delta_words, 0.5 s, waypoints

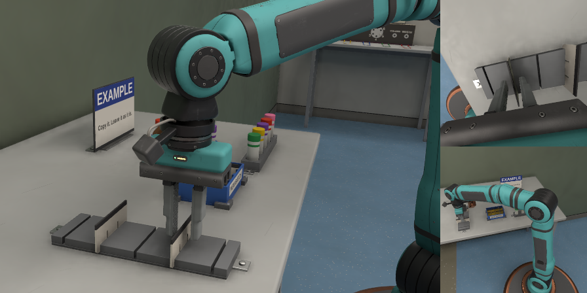R -32 300 591, 0 100 0, -97 0 26, 24. Camera 342, 2 29 96, 100 -6 0

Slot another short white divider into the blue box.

R left 1 up 5 close 24
